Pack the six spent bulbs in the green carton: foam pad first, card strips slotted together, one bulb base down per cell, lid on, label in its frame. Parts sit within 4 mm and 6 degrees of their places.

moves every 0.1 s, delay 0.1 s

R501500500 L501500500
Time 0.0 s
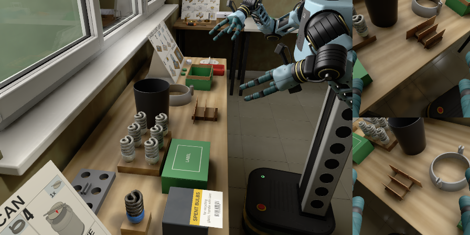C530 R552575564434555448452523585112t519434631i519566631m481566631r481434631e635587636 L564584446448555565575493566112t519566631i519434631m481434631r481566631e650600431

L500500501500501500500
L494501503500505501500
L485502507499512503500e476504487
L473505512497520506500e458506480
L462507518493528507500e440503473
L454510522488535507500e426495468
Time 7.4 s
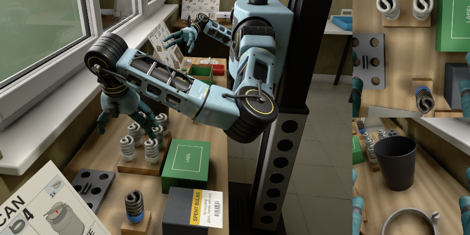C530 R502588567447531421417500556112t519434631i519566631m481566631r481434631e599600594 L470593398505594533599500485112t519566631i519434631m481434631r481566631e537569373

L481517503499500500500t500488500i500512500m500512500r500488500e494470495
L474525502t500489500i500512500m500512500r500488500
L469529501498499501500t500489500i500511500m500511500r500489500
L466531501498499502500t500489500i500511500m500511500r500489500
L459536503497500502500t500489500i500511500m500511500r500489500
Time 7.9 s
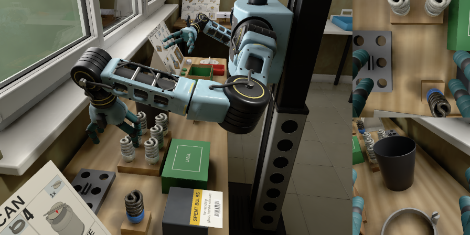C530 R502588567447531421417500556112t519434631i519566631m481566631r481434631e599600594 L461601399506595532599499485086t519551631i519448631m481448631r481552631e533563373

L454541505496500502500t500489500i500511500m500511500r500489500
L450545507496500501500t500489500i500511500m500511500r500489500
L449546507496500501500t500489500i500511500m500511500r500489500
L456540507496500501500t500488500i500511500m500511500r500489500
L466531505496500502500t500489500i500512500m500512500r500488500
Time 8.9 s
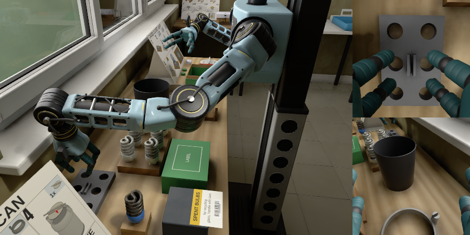C530 R502588567447531421417500556112t519434631i519566631m481566631r481434631e600600594 L434625401504596526599500485032t519524631i519475631m481475631r481525631e508577393

Li500501500m500501500r500499500
hold
hold
hold
L500499499
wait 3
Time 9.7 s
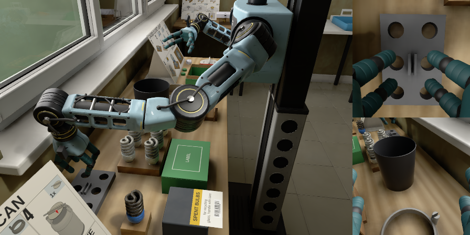C530 R501588567447531421417500556112t519434631i519566631m481566631r481434631e600600594 L434625401504596526599500485032t519524631i519476631m481476631r481524631e508577394

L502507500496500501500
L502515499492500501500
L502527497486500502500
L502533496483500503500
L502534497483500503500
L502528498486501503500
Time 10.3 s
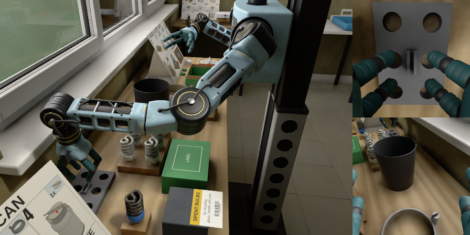C530 R501588567447531421417500556112t519434631i519566631m481566631r481434631e600600594 L434634399502599511599500485032t519524631i519476631m481476631r481524631e510580394

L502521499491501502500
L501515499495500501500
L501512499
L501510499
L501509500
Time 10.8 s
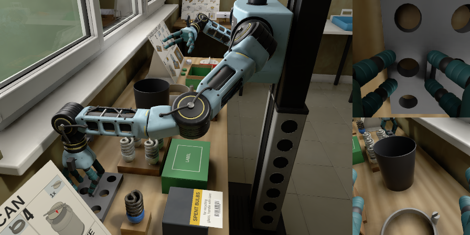C530 R502588567447531421417500556112t519434631i519566631m481566631r481434631e600600594 L434642399500600500599500485032t519524631i519476631m481476631r481524631e510582394

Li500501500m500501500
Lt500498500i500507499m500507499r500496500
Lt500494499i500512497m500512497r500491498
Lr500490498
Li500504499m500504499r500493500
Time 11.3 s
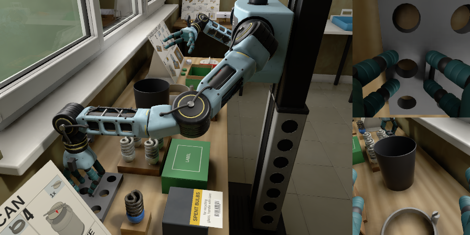C530 R502588567447530421417500556112t519434631i519566631m481566631r481434631e599600594 L435642399501600499599499485025t519522630i519481630m481481630r481522629e510582395

L498501500t500500501i500497500m500497500r500497501
L497493500t500501501i500494502m500494502r500499502
L501489498t500502501r500500502
L510488496i500496501m500496501r500501501
L518491494t500503501i500494501m500494501r500504501
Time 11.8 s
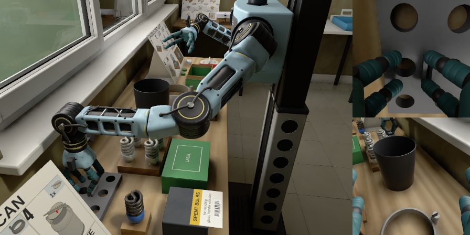C530 R501588567447531421417500556112t519434631i519566631m481566631r481434631e599600594 L434641399501600499599499485023t519521630i519482630m481482630r481520630e510582394

L521497494
L516502495
Lt500501500r500502500
hold
hold
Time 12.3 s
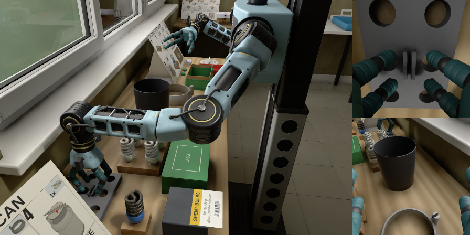C530 R502588567447530421417500556112t519434631i519566631m481566631r481434631e600600594 L440640397500600500599500485031t519524631i519476631m481476631r481523631e516582389

hold
L502506499
L502512499
L502512499
hold
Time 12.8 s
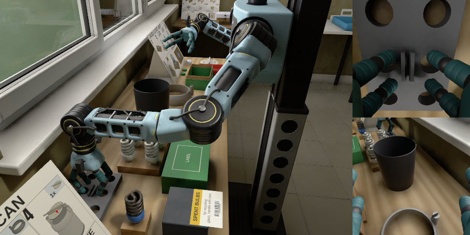C530 R502588567447531421417500556112t519434631i519566631m481566631r481434631e600600594 L441643396500600500599500485032t519524631i519476631m481476631r481524631e516582389

hold
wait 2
L501501500
L500503501
L500504501
L501499500
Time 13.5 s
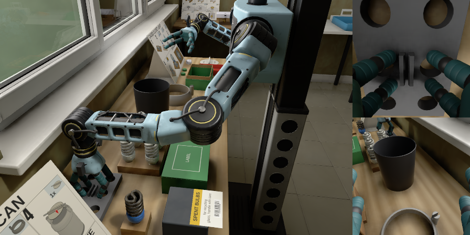C530 R502588567447530421417500556112t519434631i519566631m481566631r481434631e599600594 L441644396500600500599500485032t519524631i519476631m481476631r481524631e516583389

hold
hold
hold
hold
hold
Lt500495500i500505500m500505500r500495500
